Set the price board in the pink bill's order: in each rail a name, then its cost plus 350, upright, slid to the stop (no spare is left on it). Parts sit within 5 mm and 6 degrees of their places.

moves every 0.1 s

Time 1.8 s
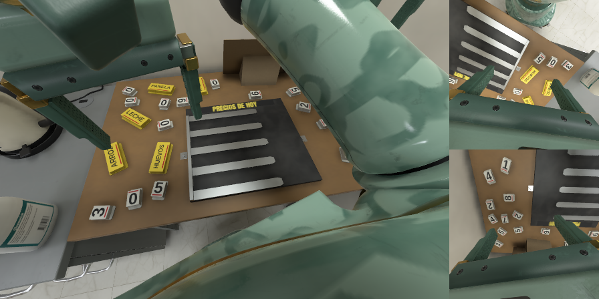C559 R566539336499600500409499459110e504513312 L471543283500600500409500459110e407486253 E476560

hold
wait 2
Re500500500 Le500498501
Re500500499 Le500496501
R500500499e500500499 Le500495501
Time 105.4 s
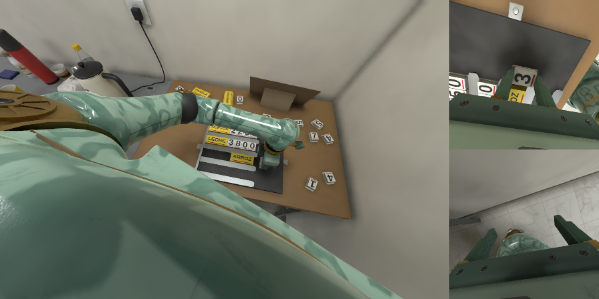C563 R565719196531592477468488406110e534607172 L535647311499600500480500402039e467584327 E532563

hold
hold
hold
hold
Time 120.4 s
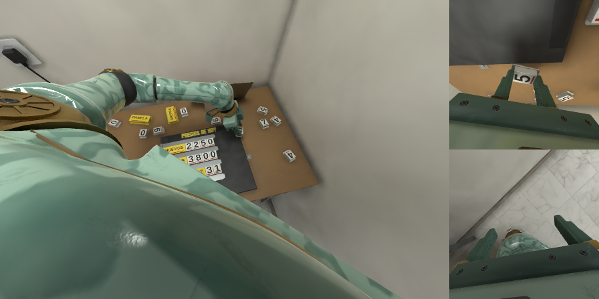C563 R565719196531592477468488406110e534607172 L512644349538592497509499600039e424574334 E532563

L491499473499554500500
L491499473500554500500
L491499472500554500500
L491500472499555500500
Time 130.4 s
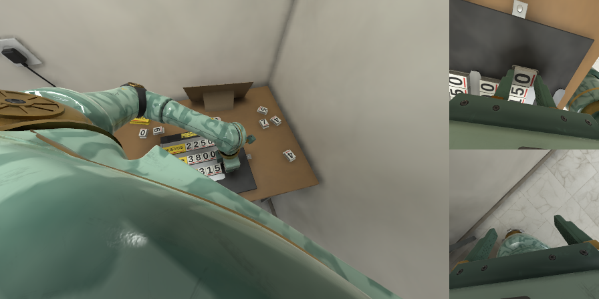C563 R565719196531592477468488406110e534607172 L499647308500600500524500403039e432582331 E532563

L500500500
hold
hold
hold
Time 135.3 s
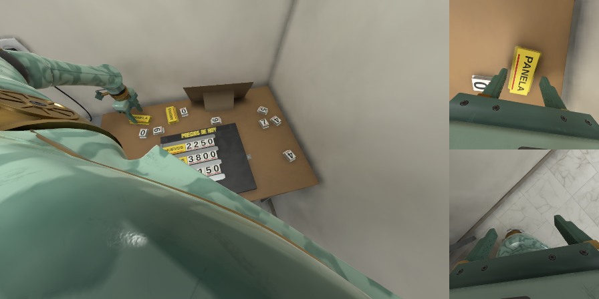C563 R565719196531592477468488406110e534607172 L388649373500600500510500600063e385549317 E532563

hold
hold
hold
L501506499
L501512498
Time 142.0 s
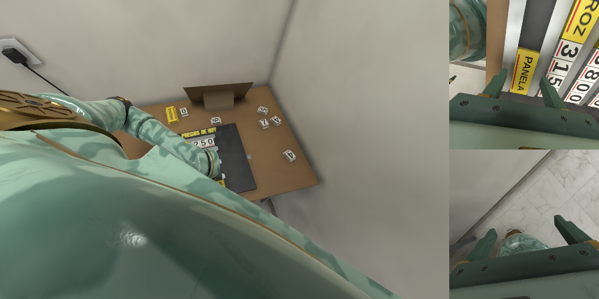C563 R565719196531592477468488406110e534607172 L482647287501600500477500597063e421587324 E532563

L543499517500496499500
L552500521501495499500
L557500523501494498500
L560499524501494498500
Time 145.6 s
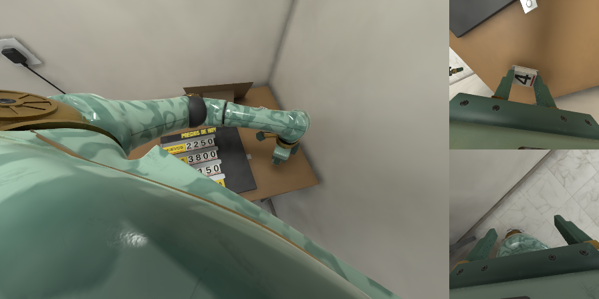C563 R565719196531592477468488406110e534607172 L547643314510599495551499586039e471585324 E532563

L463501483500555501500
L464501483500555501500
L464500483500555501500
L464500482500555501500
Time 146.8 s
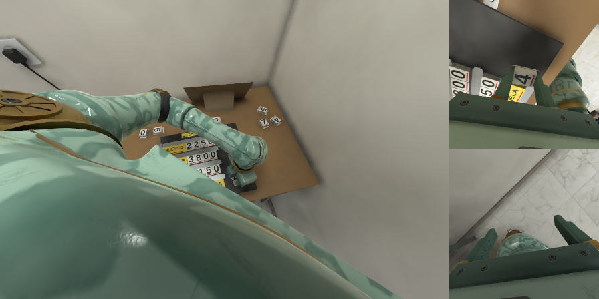C563 R565719196531592477468488406110e534608172 L506644294491599496539500408039e448586329 E532563

L491510496500513500500
hold
hold
L500500500
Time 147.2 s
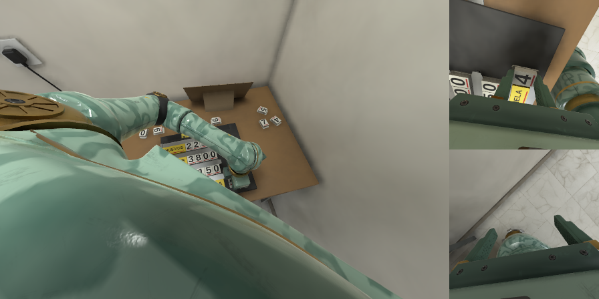C563 R565719196531592477468488406110e534608172 L503648293490599498523500403039e446588328 E532563

L500501500
L500507499
L501512499500501500500
L500511499
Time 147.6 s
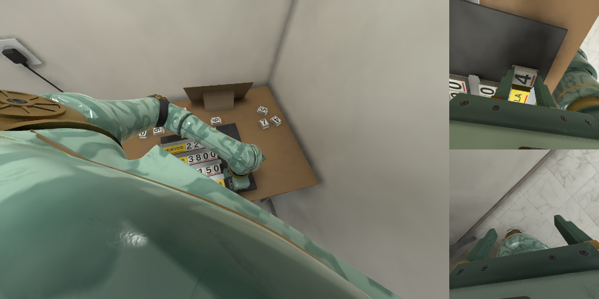C563 R565719196531592477468488406110e534608172 L503651292490599498522500403039e446589327 E532563

L497506498
L491502498
L484502496
L478502495e479502497
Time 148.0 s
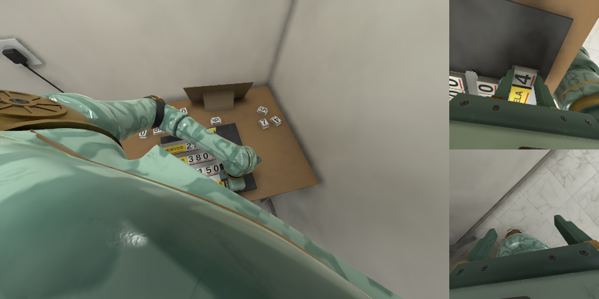C563 R565719196531592477468488406110e534608172 L500652292490600498522500403039e443589327 E532563

L475502494
L476501495
L480501496499500500524
L488501498
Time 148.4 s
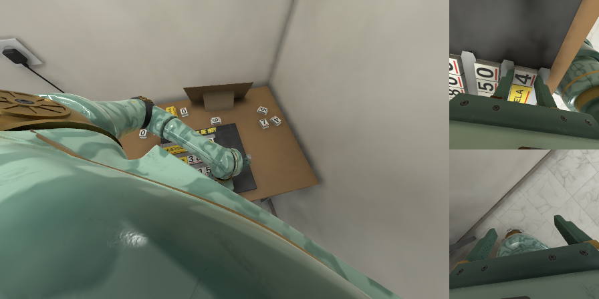C563 R565719196531592477468488406110e534608172 L490652289491600497522499403055e434589326 E532563

hold
hold
L500499500
L500491500
L502483502
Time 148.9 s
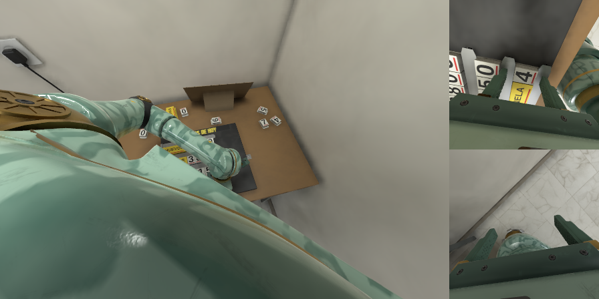C563 R565719196531592477468488406110e534608172 L490651289490599497522500403063e433589326 E532563

L509486513501499499500
L518495525501498498500
L527500538501497496500
L533500546501497495500
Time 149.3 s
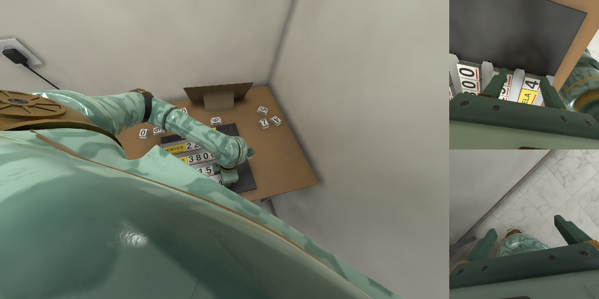C563 R565719196531592477468488406110e534608172 L496647299494600498525500403063e435585329 E532563

L536500551501497494500e509495505
L538500554502497494500e513497504
L539500556502497494500e517497504
L540499556503497493500
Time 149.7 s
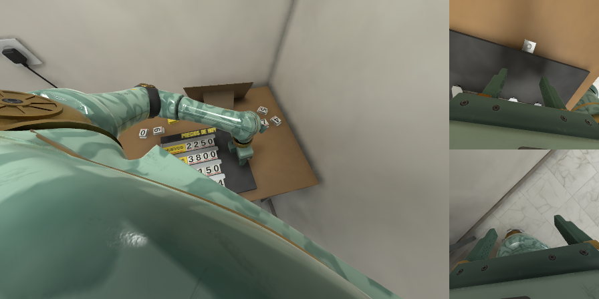C563 R565719196531592477468488406110e534608172 L512647321501600500529499404063e441583332 E532563

L540499556503497493500
L539500556503496494500
L539500556503496494500
L539499555503497493500
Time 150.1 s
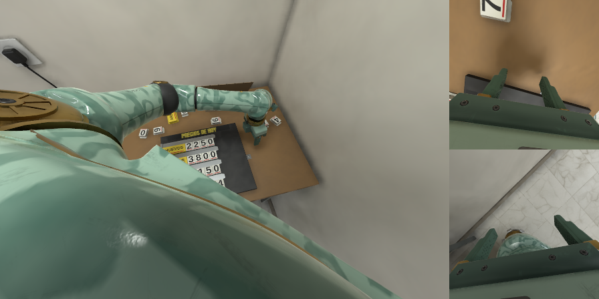C563 R565719196531592477468488406110e534608172 L528647345509600503534499406063e453581332 E532563

L536499551503497494500
L532500546503497495500
L525505536503498496500
L518508526503499496500
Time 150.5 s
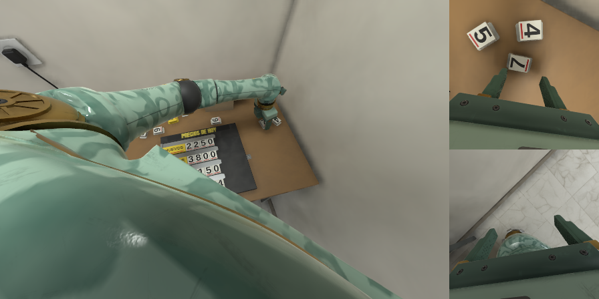C563 R565719196531592477468488406110e534607172 L541647362516599505538499407063e470578330 E532563

L509506514
L503502505
hold
hold
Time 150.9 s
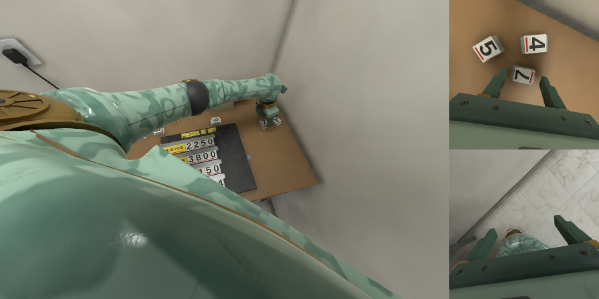C563 R565719196531592477468488406110e534608172 L544650367518598507538500407063e474578329 E532563

L499507499
L498512499500499500500
L499511499
L500506500500500500460
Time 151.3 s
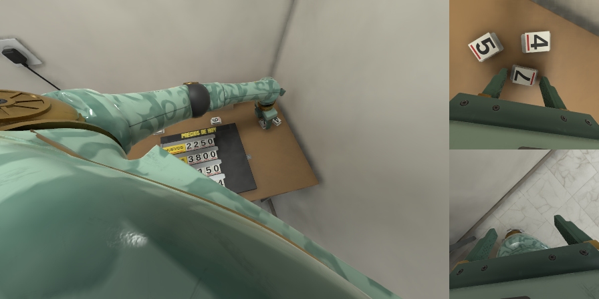C563 R565719196531592477468488406110e534607172 L544653367518598507539500408063e475579327 E532563

L500502500500500500460
L500500500500500500460
L500499500501500500490
L500497500501500500490
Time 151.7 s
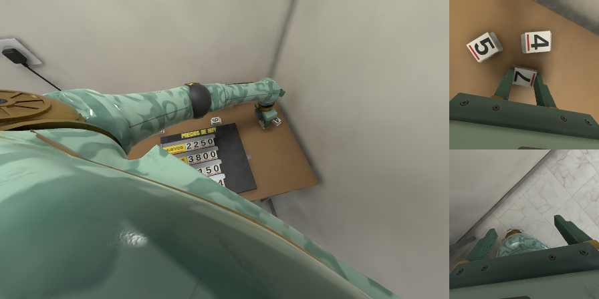C563 R565719196531592477468488406110e534608172 L544654367518598508539500408039e475579327 E532563

L500487500500500500490
L499477498
L492475486500501500500
L484480471499502500500
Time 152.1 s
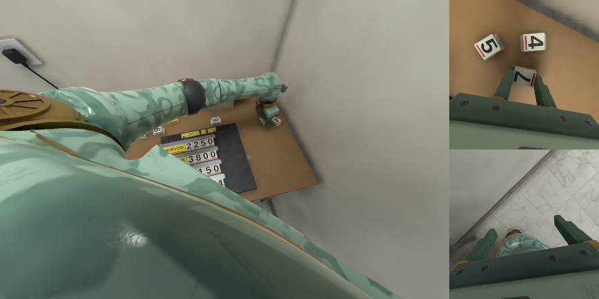C563 R565719196531592477468488406110e534608172 L543648366518598508539500408039e469578330 E532563

L475489457499503500500
L470497447499503500500
L467501440499504500500
L466501437498504501500
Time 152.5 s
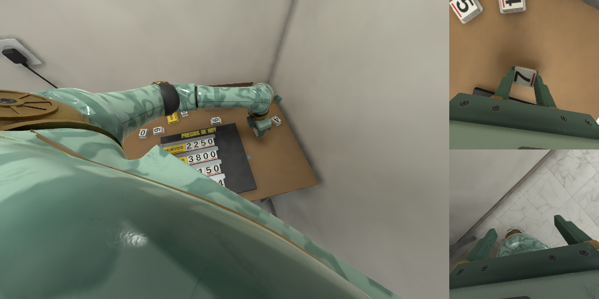C563 R565719196531592477468488406110e534608172 L531644345519598508534501406039e450582332 E532563

L465500436498504501500
L464500436499504501500
L464501435499504500500
L465501436499504500500
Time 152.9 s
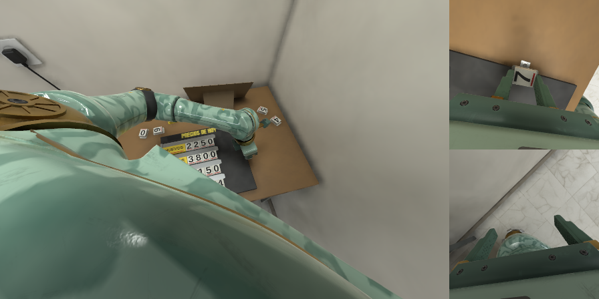C563 R565719196531592477468488406110e534608172 L517643318520598506528501404039e436585329 E532563

L467500441499504501500
L471501448499503501500
L478508458499502501500
L484514469499502500500
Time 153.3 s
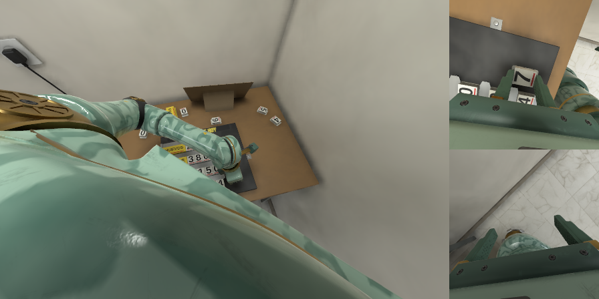C563 R565719196531592477468488406110e534608172 L505645296519598505524500403039e430590324 E532563

L491511483
hold
hold
L500500500
L500501500
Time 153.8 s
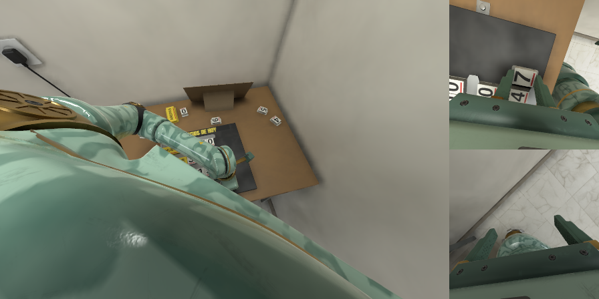C563 R565719196531592477468488406110e534608172 L503648292520598504523500403039e428591322 E532563

L501507500
L501512500
L500510500
L497505499
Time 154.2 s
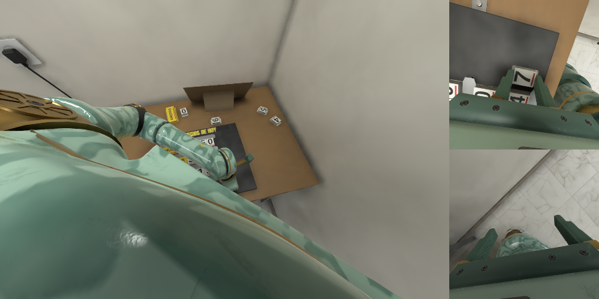C563 R565719196531592477468488406110e534607172 L503651292519598504523499403039e428592321 E532563

L491502498501500500500
L484502496
L478502495
L474502494
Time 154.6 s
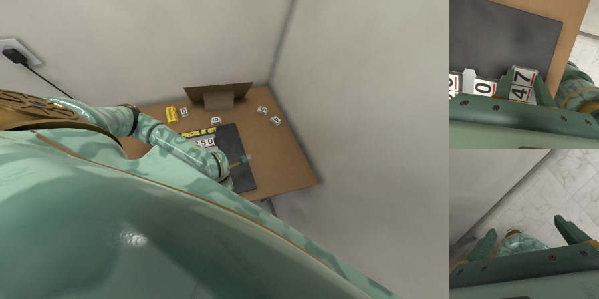C563 R565719196531592477468488406110e534608172 L499651291520598505523500403039e423591321 E532563

L476501494
L481501496499500501524
L489501498
hold
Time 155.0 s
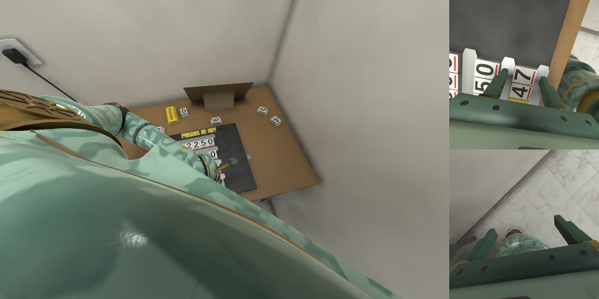C563 R565719196531592477468488406110e534608172 L490652289519598505523500403063e416589320 E532563

hold
L499499500
L499491500
L499483503500498500500
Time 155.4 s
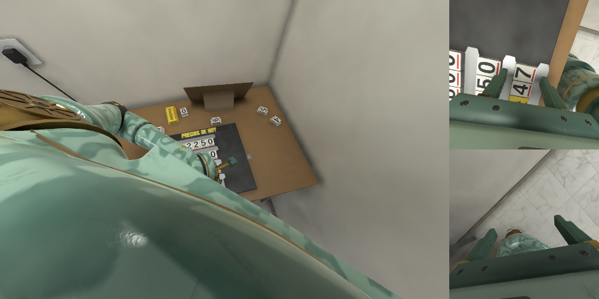C563 R565719196531592477468488406110e534608172 L489649289519598504523500403063e416589320 E532563

L494487514499488503500
L487495528498476505500
L477499540496465507500
L469500547495457508500
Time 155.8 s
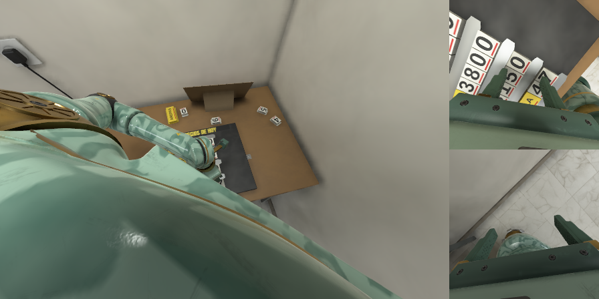C563 R565719196531592477468488406110e534608172 L482647302510599506559499419063e411583322 E532563

L462500550493452508500
L458499549491450507500
L456499548490449505500
L456500546491448504500
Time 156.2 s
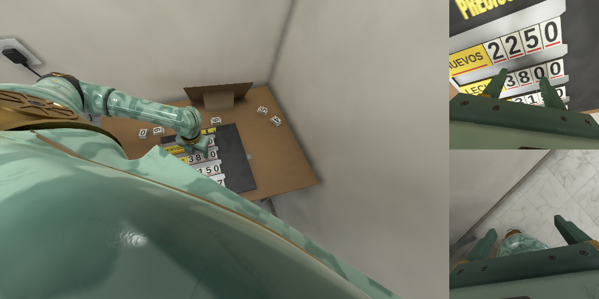C563 R565719196531592477468488406110e534608172 L467646320500600497596499471063e399569323 E532563

L457501545491448502500
L458501545491449500500
L461501546492449498500
L466500547494449497500
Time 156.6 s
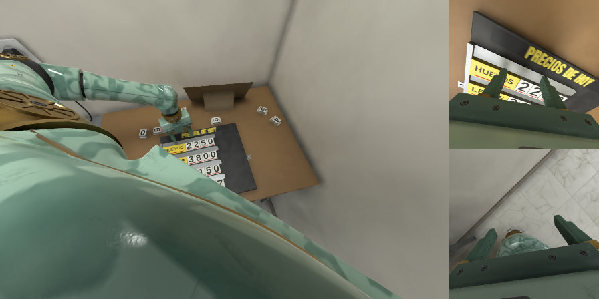C563 R565719196531592477468488406110e534608172 L448647341509599486584500554063e389557320 E532563

L472501549495449496500
L477501551496449496500
L484501554498448496500
L492501557499449496500
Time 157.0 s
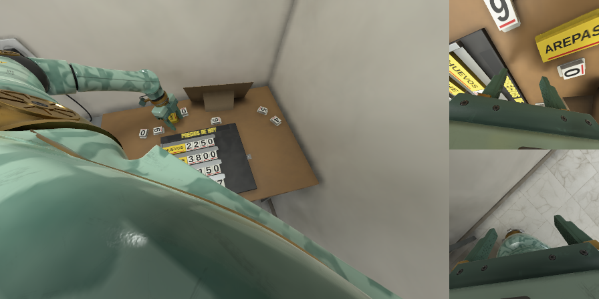C563 R565719196531592477468488406110e534608172 L439647364524597494523500597063e388554319 E532563

L500501556500453496500
L506502552501459497500
L508506541501469498500
L508509528501479499500
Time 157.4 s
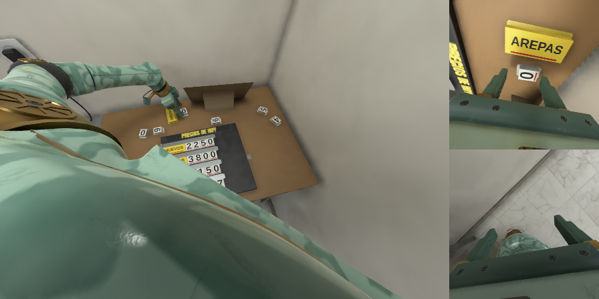C563 R565719196531592477468488406110e534607172 L440648384529595508469501595063e394561323 E532563

L506507514501489500500
hold
hold
hold
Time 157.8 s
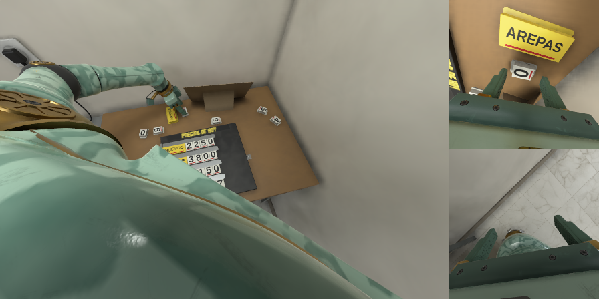C563 R565719196531592477468488406110e534608172 L441650386528595510463501593063e397563324 E532563

hold
hold
hold
L501500500
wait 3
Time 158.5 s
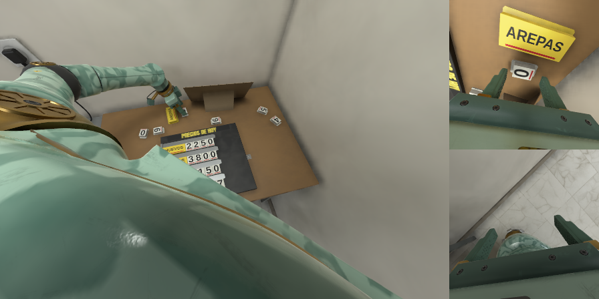C563 R565719196531592477468488406110e534608172 L442650386528595511464500593063e397563324 E532563

L501505498
L501510497
L501509498
L500505499500500500460
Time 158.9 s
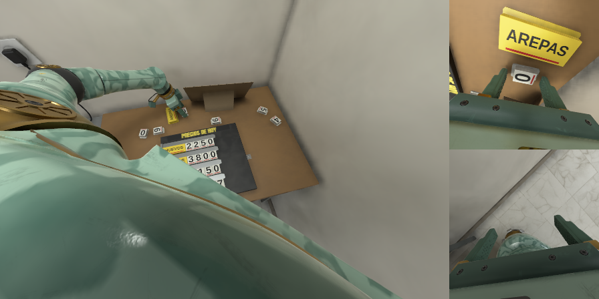C563 R565719196531592477468488406110e534607172 L442653385528595510464500593063e398565324 E532563

L500502500500500500460
L500500500501500500460
L500499500501500500490
L499497499500500501490
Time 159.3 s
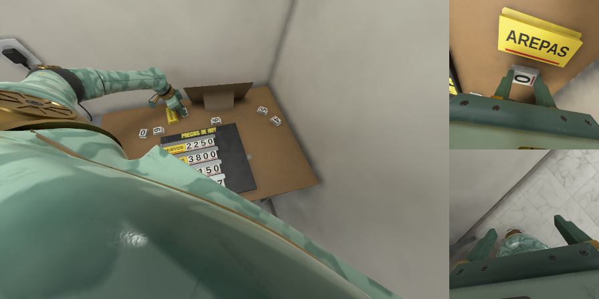C563 R565719196531592477468488406110e534607172 L442653385528595511464500593039e398565324 E532563

L499487500500500500490
L499477498500501500500
L498475486500510500500
L496480472500521500500
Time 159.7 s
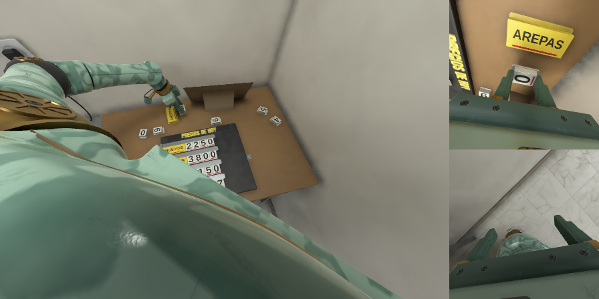C563 R565719196531592477468488406110e534608172 L442646383528596510469499595039e394560323 E532563

L497489458499534500500
L500496447499543500500
L507500443499549499500
L515500442499551499500
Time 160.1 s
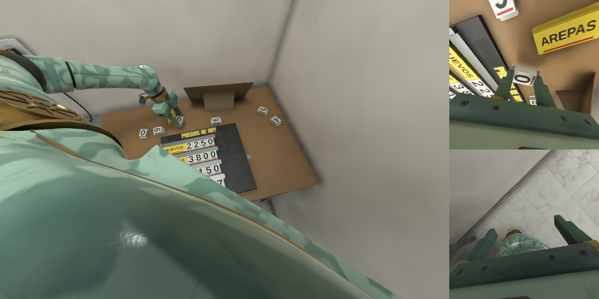C563 R565719196531592477468488406110e534608172 L443643360528596491534499594039e388554319 E532563

L523500444499553500500
L529499446499553500500
L536499449499553500500e517519511
L540500451499553500500e524525514
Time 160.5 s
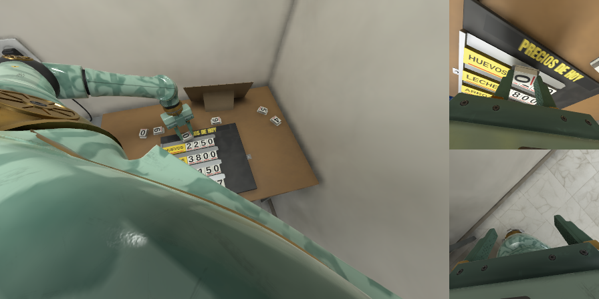C563 R565719196531592477468488406110e534607172 L456643338513596474590500544039e391558321 E532563

L545500453499553500500e533532516
L548499453500552500500e543536517
L550499454500552500500
L551499455500552500500
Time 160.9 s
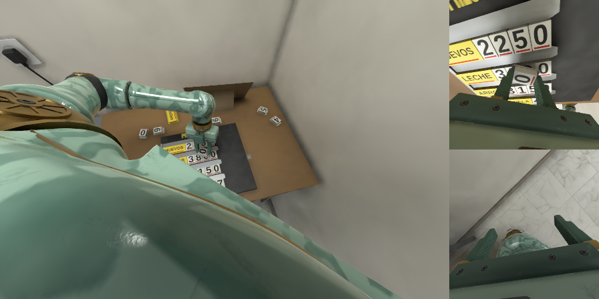C563 R565719196531592477468488406110e534608172 L476643319490595472595500469039e408572328 E532563

L551499455500552499500
L550499454500551499500
L545499456500547500500
L539500460500542500500
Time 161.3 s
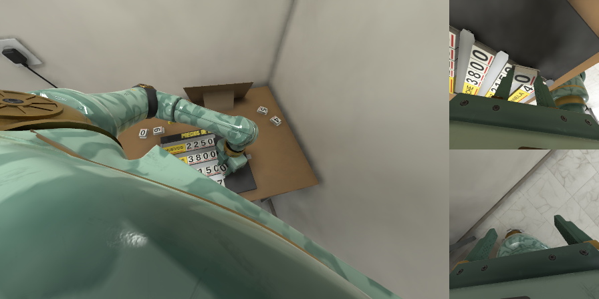C563 R565719196531592477468488406110e534608172 L496643300474595485550500414039e439583331 E532563

L529507468500533499500
L520512476500524499500
L510510487500512499500
L503504495500504499500
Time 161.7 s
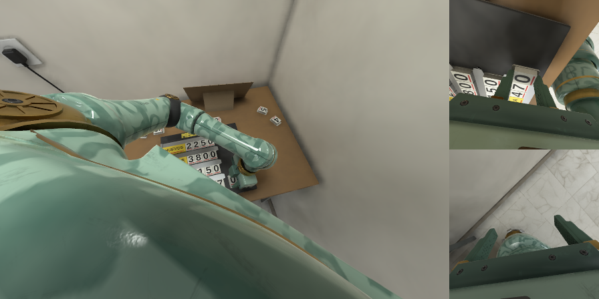C563 R565719196531592477468488406110e534608172 L503647292471596493523500403039e455588327 E532563

L500500499
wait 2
L500500500
hold
L499500501
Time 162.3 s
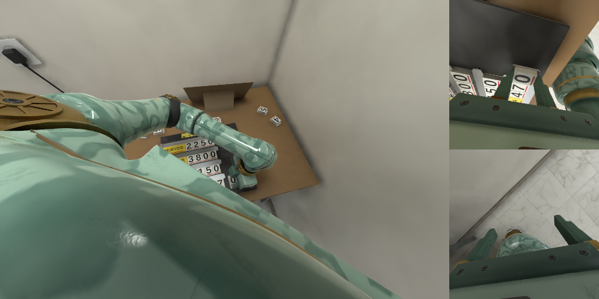C563 R565719196531592477468488406110e534608172 L503647292472596493523500403039e455589327 E532563

hold
hold
hold
L501507500
L501513500500499501500
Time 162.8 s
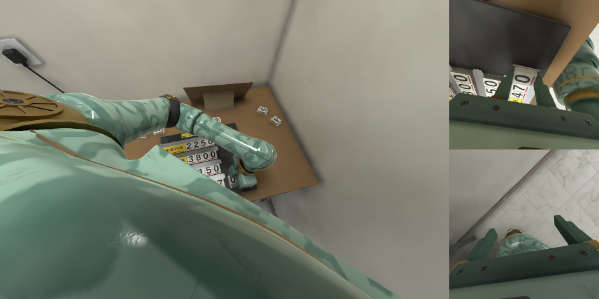C563 R565719196531592477468488406110e534608172 L503648292471596493523500403039e454589326 E532563

L499511499
L497505499
L491502498
L485501496e485504498
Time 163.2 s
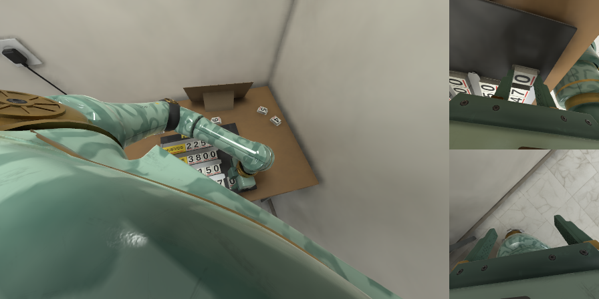C563 R565719196531592477468488406110e534608172 L501651292471595493524500403039e453591325 E532563

L478501495
L475501494
L477501495
L481501496500500500524
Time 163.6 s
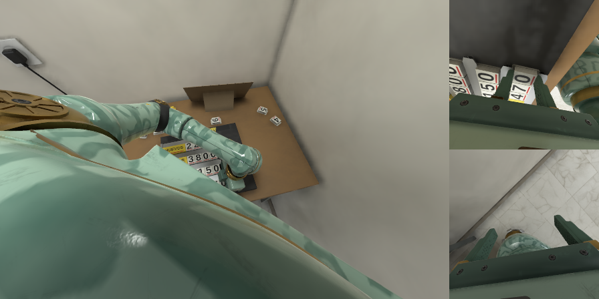C563 R565719196531592477468488406110e534608172 L493651290472596493524500403039e445591325 E532563

L488501497
L494501498
hold
L498499499
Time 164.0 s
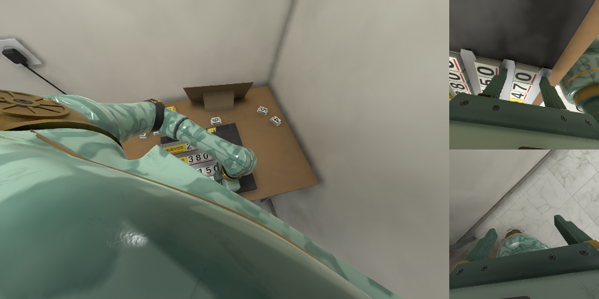C563 R565719196531592477468488406110e534608172 L490651289472596493524500403063e442591325 E532563

L498491499
L498483502500499500500
L488487510500489499500
L475496518500477498500
